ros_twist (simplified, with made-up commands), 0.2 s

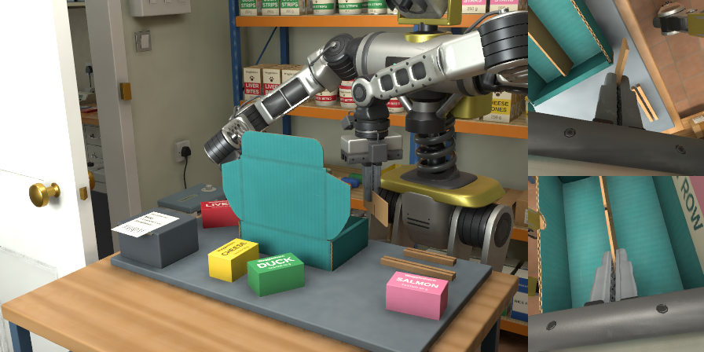R 406 -112 919, -11 70 -71, 99 16 0, 2. L 304 47 990, 0 1 -100, -84 55 1, 2. Base. Camera 1268 749 1390, -66 -69 -29, -71 70 -4

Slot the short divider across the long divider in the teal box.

right_twist: {linear: {x: 0.000, y: 0.000, z: 0.000}, angular: {x: 0.00, y: 0.00, z: 0.00}}
right_gripper: {position: 0.000}
left_twist: {linear: {x: 0.092, y: -0.153, z: 0.041}, angular: {x: -0.02, y: -0.01, z: -1.27}}
left_gripper: {position: 0.000}
cmd_vel: {linear: {x: 0.000, y: 0.000}, angular: {z: 0.00}}
